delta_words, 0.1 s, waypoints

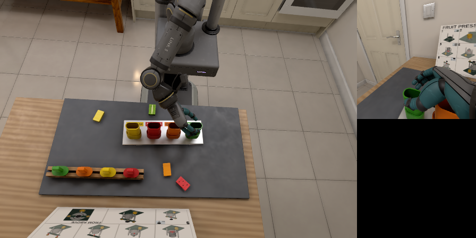R 125 672 309, 74 68 3, 5 -1 -100, 32, tips 13 17 105, 20 63 105, 5 62 106. Base. Camera 782, 9 90 44, 100 -10 0

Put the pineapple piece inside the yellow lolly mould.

R right 1 up 29 tipaway 0 open 10t500494500i500503500m500505500 B501501500
